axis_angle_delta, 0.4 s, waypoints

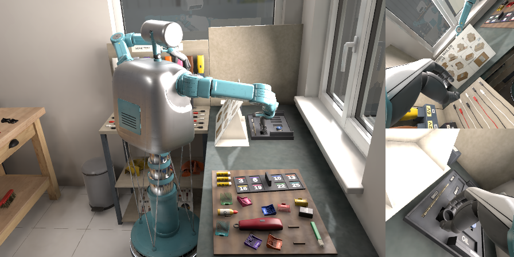R 542 -325 34, -1 -1 -100, 78 63 -1, 31, tips 15 24 124, 21 69 125, 4 70 126. L 372 160 353, 0 0 -100, -58 82 0, 30, tips 15 -25 125, 21 -69 125, 4 -69 125. Base. Camera -927 -1205 878, 64 64 -44, 69 -72 -5

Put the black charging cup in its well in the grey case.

right position: 0.0 0.0 0.0; gripper: 3.5; thumb: 0.0 -0.1 0.0; index: 0.0 0.2 0.0; middle: 0.0 0.2 0.0
left gripper: 3.0; thumb: 0.0 0.1 0.0; index: 0.0 0.1 0.0; middle: 0.0 0.0 0.0
base: 0.0 0.0 0.0
